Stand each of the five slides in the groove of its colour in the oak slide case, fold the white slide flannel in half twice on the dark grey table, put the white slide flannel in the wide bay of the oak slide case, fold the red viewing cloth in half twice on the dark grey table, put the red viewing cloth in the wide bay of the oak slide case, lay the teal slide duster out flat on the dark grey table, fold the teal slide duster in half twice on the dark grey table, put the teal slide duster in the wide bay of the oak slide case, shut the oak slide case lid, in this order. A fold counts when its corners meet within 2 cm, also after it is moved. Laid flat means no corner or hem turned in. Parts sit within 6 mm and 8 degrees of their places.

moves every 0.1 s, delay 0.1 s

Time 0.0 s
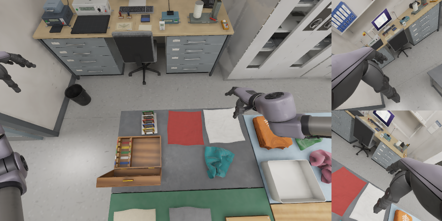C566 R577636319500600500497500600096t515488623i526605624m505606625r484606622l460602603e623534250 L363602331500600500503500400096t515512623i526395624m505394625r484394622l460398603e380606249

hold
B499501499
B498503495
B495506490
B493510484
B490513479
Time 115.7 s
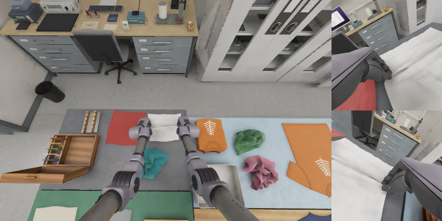C566 R529739328479598499490499600000t514538624i521550626m505553623r489540560l473538555e545645238 L473738325521598502499502400000t514459626i521450626m505443625r489460566l473462559e466645235

Rr500501498l500501498 Lt503478492i499510496m500507496r500500498l500500498
Rr500501498l500501498 Lt504469486i499516493m500512493r500500497
Lt505467485i499517493r500500497l500500497
Rr500501499l500501499 Lr500500497
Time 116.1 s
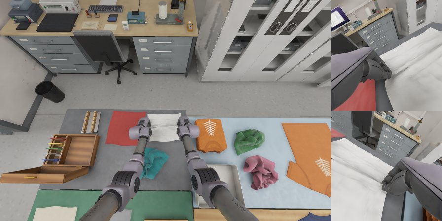C566 R529739328479598499490499600000t514538624i521550626m505553623r488542557l472539552e545645238 L473739325521598502499502400000t513457625i521451625m505444625r489460564l473462558e466645235

Lm500513494r500500497l500500498
Lr500500497l500500498
Lr500499497l500500498
Lr500499497l500499498
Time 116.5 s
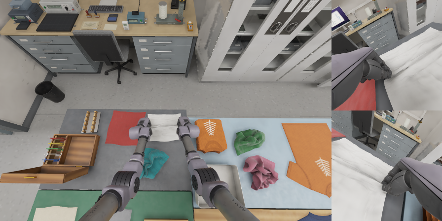C566 R529739328479598499490499600000t514538624i521550626m505553623r488543556l472540551e545645238 L473739325521598502499502400000t513456625i521451625m505444625r489460560l473462555e466645235

Ll500499498
Lr500499498l500499498
hold
Lr500499499l500499499
Lr500499499
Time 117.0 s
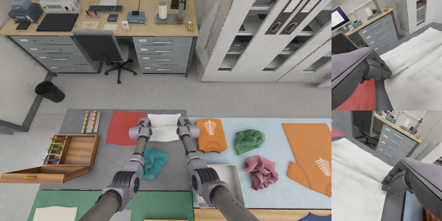C566 R529739328479598499490499600000t514538624i521550626m505553623r488543556l472540551e545645238 L473739325521598502499502400000t513456625i521451625m505444625r488457556l472460551e466645235

Ll500499499
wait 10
R501500498499500500500 L500503497
R501497499 L500501497498500499500
R501494500499500501500 L500498498
R500492501 L499494499499500499500
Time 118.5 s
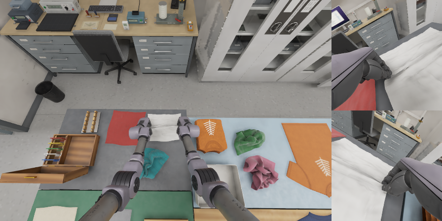C566 R530738327479598498490499600000t514538624i521551626m505553623r488543556l472540551e545645238 L473738325521598501499501400000t513456625i521451625m505444625r488457556l472460551e466645235

R501489501500500502500 L500490501500500498500
R500487501500500503500 L500487502500500497500
R501484503499500504500 L499483503500500496500
R501482504499500504500 L499482503500500496500
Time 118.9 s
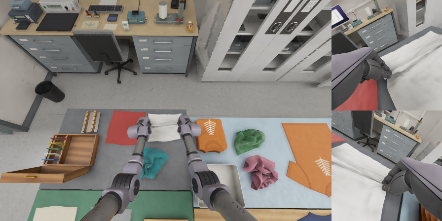C566 R530734328476597498490500600000t514538624i521551626m505553623r488543556l472540551e545647235 L473734325524597500499500400000t512456625i521451625m505444625r488457556l472460551e466646232

R500489502500500503500 L500489502500500497500
hold
hold
hold
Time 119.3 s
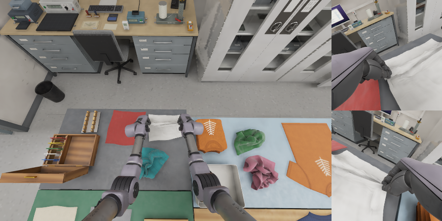C566 R529729329472596497490500600000t514538624i521551626m505553623r488543556l472540551e546647234 L473729326528596500499501400000t512456625i521451625m505444625r488457556l472460551e465647230

hold
hold
R501493503500500502500 L499494502499500499500
R501486506499500503500 L499487505499500497500
R501483508499500503500 L499482508500500496500
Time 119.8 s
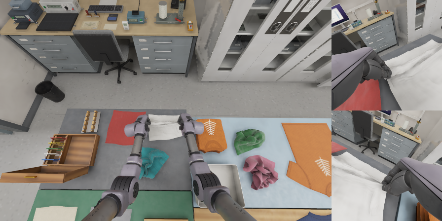C566 R530727329470595497490500600000t514538624i521551626m505553623r488543556l472540551e547647234 L473728326529596499499500400000t512456625i521451625m505444625r488457556l472460551e465647230

R500482509500500503500 L499482509500500496500
R500482509500500504500 L499482509500500497500
R500482510500500504500 L499482510500500497500
R500482511500500503500 L499483511500500497500
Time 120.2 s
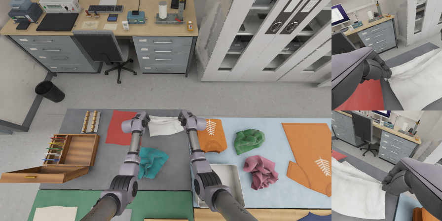C566 R530719333465594497490500600000t514538624i521551626m505553623r488543556l472540551e548647234 L473720330534594500499500400000t512456625i521451625m505444625r488457556l472460551e464647231

R499484510499500503500 L500484511500500497500
R500486510 L500485510
R500486510 L500486509
R500489507 L500489507
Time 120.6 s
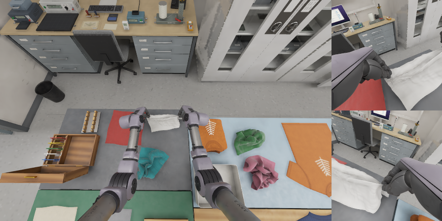C566 R529712338462593496490500600000t514538624i521550626m505553623r488543556l472540551e548646237 L473713335537593500499500400000t512456625i521451625m505444625r488457556l472460551e463646233

R500493504 L500492505
R500497502
hold
L500500500
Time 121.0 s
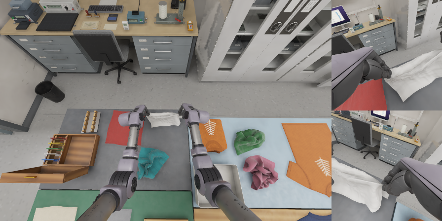C566 R529710340462593496491500600000t514538624i521550626m505553623r488543556l472540551e548646239 L473710337537593500499500400000t512456625i521451625m505444625r488457556l472460551e463646235

R500500500
hold
hold
hold
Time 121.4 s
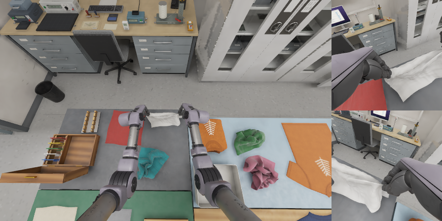C566 R529710339462593496490500600000t514538624i521550626m505553623r488543556l472540551e548646239 L473710337537593500499500400000t512456625i521451625m505444625r488457556l472460551e463646235

hold
hold
hold
hold
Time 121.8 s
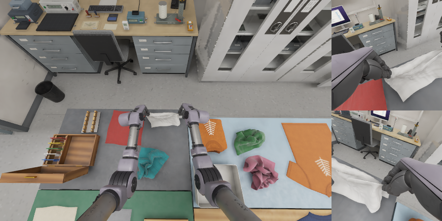C566 R529710340462593496490500600000t514538624i521550626m505553623r488543556l472540551e548646239 L473710337537593500499500400000t512456625i521451625m505444625r488457556l472460551e463646235

hold
hold
hold
hold
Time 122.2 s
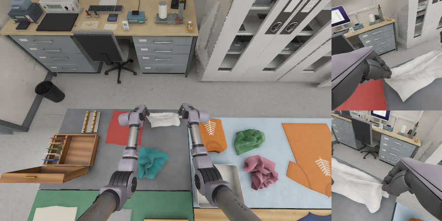C566 R529710340462593496490500600000t514538624i521550626m505553623r488543556l472540551e548646239 L473710337537593500499500400000t512456625i521451625m505444625r488457556l472460551e463646235

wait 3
R500495502 L500495502
R501490504 L499490504
R501488505 L499488506
R501488505 L499489505
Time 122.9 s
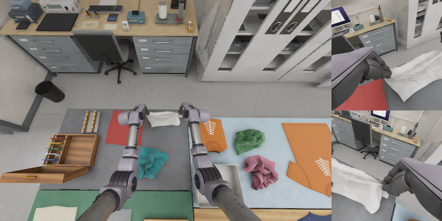C566 R529707341462593496491500600000t514538624i521550626m505553623r488543556l472540551e548646239 L472707338537593500499500400000t512456625i521451625m505444625r488457556l472460551e463646235

R501489504 L499490503
R501490503 L499490502
R501493501 L499492501
R500495500 L499495501
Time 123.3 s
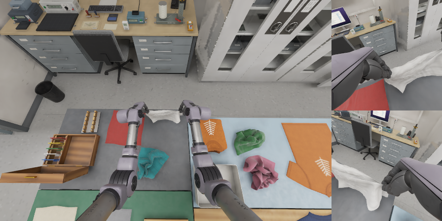C566 R530702342462593496491500600000t514538624i521550626m505553623r488543556l472540551e548645240 L472703339537593500499500400000t512456625i521451625m505444625r488457556l472460551e463645236

L500498500
hold
L500500500
hold
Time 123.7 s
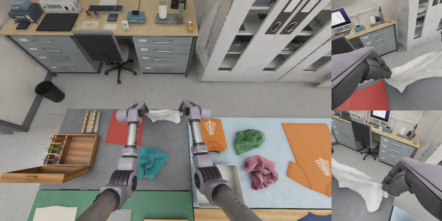C566 R530702342462593496491500600000t514538624i521550626m505553623r488543556l472540551e548645240 L472702339537593500499500400000t512456625i521451625m505444625r488457556l472460551e463645236

hold
hold
hold
hold
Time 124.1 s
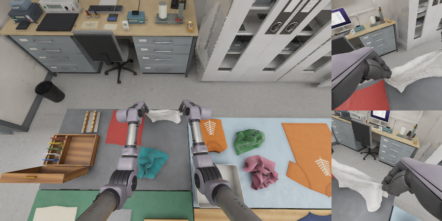C566 R530702342462593496490500600000t514538624i521550626m505553623r488543556l472540551e548645240 L472702339537593500499500400000t512456625i521451625m505444625r488457556l472460551e463645236

hold
hold
R500502497500500499500 L500502497
R500505494 L500505494500500501500
R500509489500500499500 L500509489
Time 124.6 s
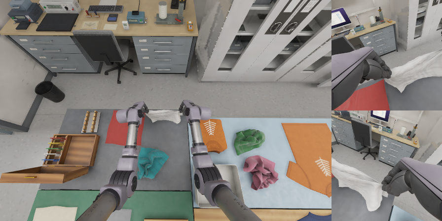C566 R530702341463593496490500600000t514538624i521550626m505553623r488543556l472540551e548645239 L472703338537593500499500400000t512456625i521451625m505444625r488457556l472460551e463645235

R501511487 L501511487500500501500
R500513483500500499500 L501513483
R501514480 L500514480
R501516477 L500516477500500501500
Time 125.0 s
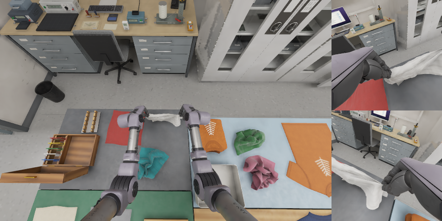C566 R530707335464593496490500600000t514538624i521550626m505553623r488543556l472540551e547647235 L472708332536593500499500400000t512456625i521451625m505444625r488457556l472460551e464647231

R501517476500500499500 L501517476
R501518476 L501518476500500501500
R500519475500500499500 L500519475
R501520475 L501520475500500501500
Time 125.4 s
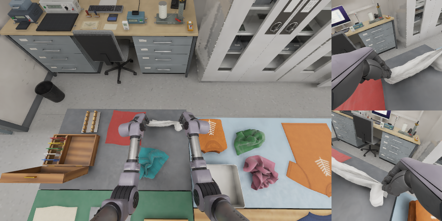C566 R530715324465594496491500600000t514539624i521550626m505553623r488543556l472540551e547650225 L473715322534594500499500400000t512456625i521451625m505444625r488457556l472460551e466650221

R501520475 L501521475
R501520476500500499500 L501520476
R501521476 L500521476500500501500
R501521476500500499500 L500521476
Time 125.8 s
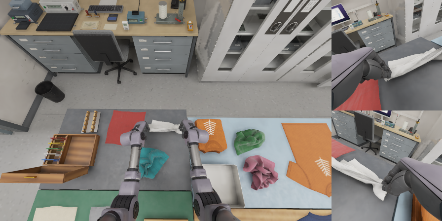C566 R531723314466594497490500600000t514539624i521550626m505553623r488543556l472540551e547651217 L473724311534594500499500400000t512456625i521451625m505444625r488457556l472460551e466651213

R501520478 L501520477500500501500
R500518480500500499500 L500518479
R501516481 L500516482
R501514484 L500514484500500501500
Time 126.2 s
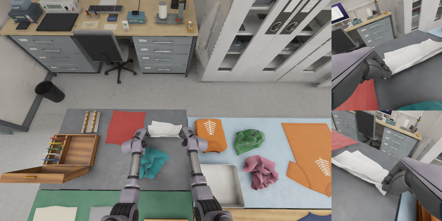C566 R531732304468595497491500600000t514539624i521550626m505553623r488543556l472540551e547652210 L473732301533595500499500400000t512456625i521451625m505444625r488457556l472460551e466652206

R501512486500500499500 L500512485
R501509488 L500509488
R500506491 L500506491
R500503495 L500504495
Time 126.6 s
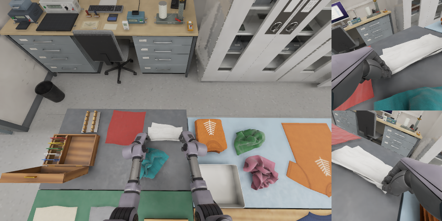C566 R532737299468595497491500600000t514539624i521550626m505553623r488543556l472540551e547652206 L474737296532595500499500400000t512456625i521451625m505444625r488457556l472460551e467652203

R500501498
hold
hold
L500500500
hold
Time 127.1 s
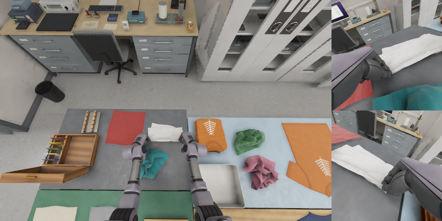C566 R532737298468595497491500600000t514539624i521550626m505553623r488543556l472540551e547652205 L474738295532595500499500400000t512456625i521451625m505444625r488457556l472460551e466652202

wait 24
Rt504528488 Lt506470486i499515493m500512493
Rt503517493i499493497m500498499r500499503l500499502 Lt505483492i500506497m500506496r500501503l500501503
Rt502500498i501506499m500507501r500497506l501498505 Lt503504499i501492500m500497499r500502508l500501505
Rt501491500i501514500m500511502r500499507l500499506 Lt503514500i501486501m500492501r500501507l501502507
Rt501488501i502517501m500511502r500499506l500499505 Lt502517500i501485501m500491501r500501506l500502506
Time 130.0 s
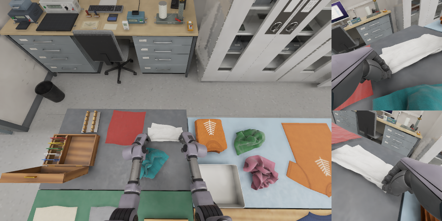C566 R532737298468595497491500600000t514540623i521553626m505555623r488541559l473539553e547652205 L474738295532595500499500400000t513456624i521449625m505443624r488458559l473461553e467652202

Ri501510500m500506501r500500504l500499504 Lt501512500i501491500m500494501r500501504
Rt500496500i500502499 Lm500498500
Ri500498499r500500501
Rm500499500
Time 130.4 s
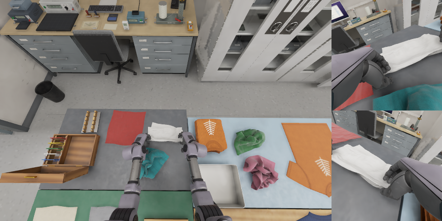C566 R532737298468595497491500600022t515528624i522566625m505565625r489540566l473537560e547652205 L474738295532595500499500400021t515471624i522435625m505435625r489460566l473463559e466652202

hold
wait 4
R501495500 L500495500
R502490500 L499490500
R502486501 L498486501
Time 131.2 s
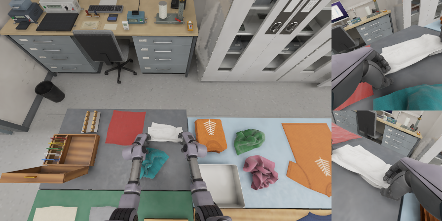C566 R532736298468595497491500600021t515528624i522565625m505564625r489540566l473537560e547652205 L474737295532595500499500400021t515472624i522435625m505435625r489460566l473463559e467652201

R502484502500499500500 L497484502
R502488506501495499500 L498488506500504502500
R502493509501491497500 L499493509501509503500
R502495513501489497500 L500495513501512503500
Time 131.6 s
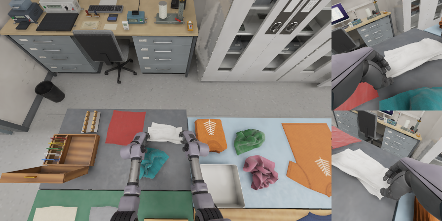C566 R533730299469595496488500599021t515528624i522565625m505564625r489540566l473537560e547652204 L473731296531595499496500400021t515472624i522435625m505435625r489460566l473463559e467652200

R501495513501487496500 L499495514501513504500
R501495514502486496500 L499495515501514504500
R501494515502485496500 L499494515502516504500
R501494516502485496500 L499494516502516504500
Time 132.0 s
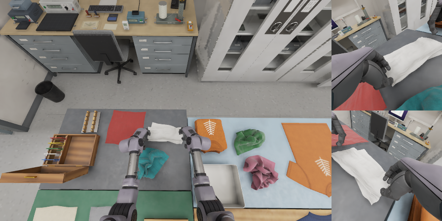C566 R533728304476597493469499595021t515528624i522565625m505564625r489540566l473537560e549652211 L472729301525597495477501403021t515472624i522435625m505435625r489460566l473463559e464652207

R502494516502485495500 L499494515501515505500
R502495514501485496500 L499494515501514505500
R501496513501486496500 L499495513501514504500
R501496512501488497500 L500496512501513503500
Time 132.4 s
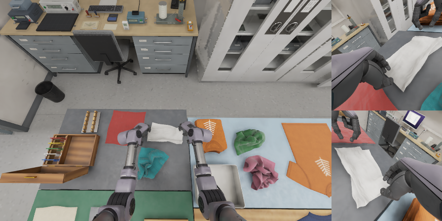C566 R534726311484598491448499586021t515528624i522565625m505564625r489540566l473537560e552651220 L471727308516598493456501410021t515472624i522435625m505435625r489460566l473463559e462651216

R501496510501490497500 L500496511501510503500
R501498505 L500498506501506502500
hold
R500500499500500500500
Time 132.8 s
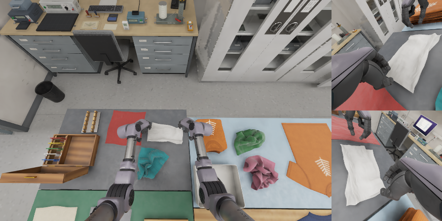C566 R535725315489599491437500577021t515528624i522565625m505564625r489540566l473537560e553650226 L471725312511599492443500418021t515472624i522435625m505435625r489460566l473463559e461650223

hold
R500500501 L501500501
R498505502502498498500 L502505503501502501500
R496510503503497497500 L503509505503504503500
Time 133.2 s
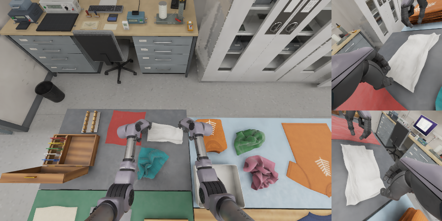C566 R535725315489599491437500577021t515528624i522565625m505564625r489540566l473537560e553650226 L471725312511599492442500418021t515472624i522435625m505435625r489460566l473463559e461650223

R496512504503497496500 L504511507503505504500
R497512504504497496500 L505512507503505504500
R496512504504496496500 L504512507504505504500
R495513504504496496500 L504513506504505504500
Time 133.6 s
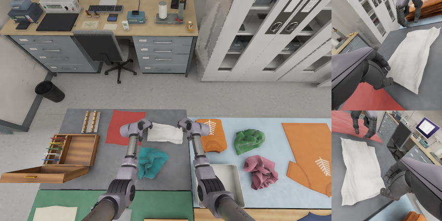C566 R534729317495600495433500574021t515528624i522565625m505564625r489540566l473537560e551650229 L472730315506600496437500422021t515472624i522435625m505435625r489460566l473463559e462649228

R496512505503497496500 L504512507503505504500
R497512504503497496500 L503511506503505504500
R498511502 L502510504
R499510500 L501510500501501501500
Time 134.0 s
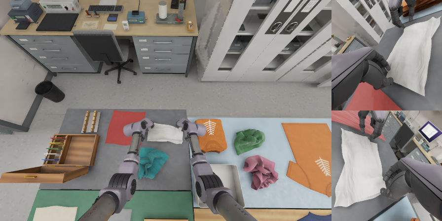C566 R532735319501600500429500571021t515528624i522565625m505564625r489540566l473537560e549648233 L474735318499600501431500428021t515472624i522435625m505435625r489460566l473463559e462647233

R501508500 L500508500
R501506500 L500506500
R500505500 L500504501
R500503500t501506499i500497499m500497499r500500499l500500499 L500504500
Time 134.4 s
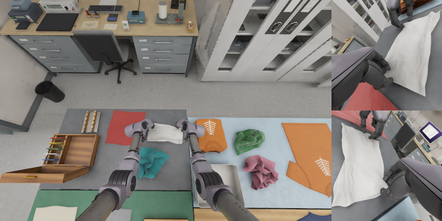C566 R532738319501600501429500570021t515528624i522565625m505564625r489540566l473537560e549647235 L474738318498600501430500428021t515472624i522435625m505435625r489460566l473463559e462645236

R500502499t501511497i500495499m500495498r500500497l500500497
Rt501513497i500494499m500494498 Lm500500501
Rt501508498r500500497l500500497 L499503497t500499500i500497501
Rt500501500i500498500m500499500r500500497l500500498
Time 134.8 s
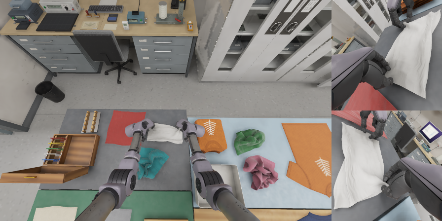C566 R532739319501600501429500570010t516536622i522562624m505561624r489540564l473537558e549647236 L474739319499600502430500428020t515472624i522437625m505435625r489460566l473463559e462645237

Rt499497501m500500501l500500498 Li500497501
Rr500500497l500501498 Li500499501m500502500
Rt501508498i500494499m500495499r500501498 Lt500496500i500503500m500505500
Rt502518493i499489497m500490496r500501498l500501499 Li500504500m500505500
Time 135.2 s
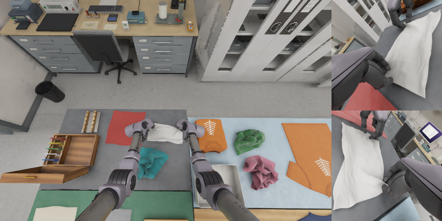C566 R532739319501600501429500570006t516538622i522560624m505559624r489540560l473538554e549647236 L474739319499600502430501428019t515471624i522437625m505436625r489460566l473463559e462645236

Rt502519492i499488496m500490496r500501498l500501498 Lt500496500i500504500m500505500
Rt502517492i499488495m500491496r500501498 Lt500496500i500504500m500505500
Rt502518492l500501498 Li500505500m500505500
Rm500491496r500501499 Lt499496500i500505500m500505500
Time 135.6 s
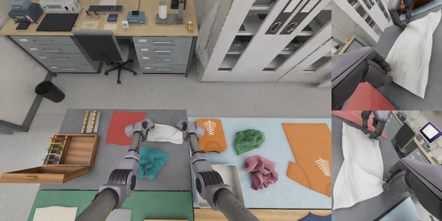C566 R532739319501600501429500570000t516543621i521558624m505555623r488542557l473539552e549647235 L474739319499600502431501428010t516466624i522440625m505442625r489460566l473463559e462645236

Ri499487496l500501499 Lt499496500i500500499m500505500
Rm500490495 Lt500496500i500499499m500505500
Rt502519492i499486495 Lt500496500m500506499
Rm500489495 Lt500496500
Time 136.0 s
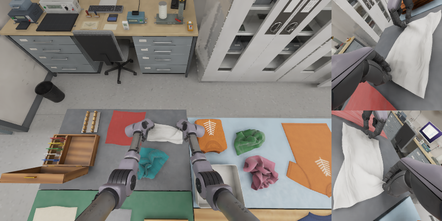C566 R532739319501600501429500570000t516542621i521557625m505554624r488543556l472540551e549647235 L474739319499600502431501428002t515461624i522440625m505449626r489460566l473463559e462645236

Lt500496500i500499500m500503500
Rt503520491i499486495 Lt500495500
Lt500495500
Rt503521490i499485494m500489494 Lt500494499i500499500
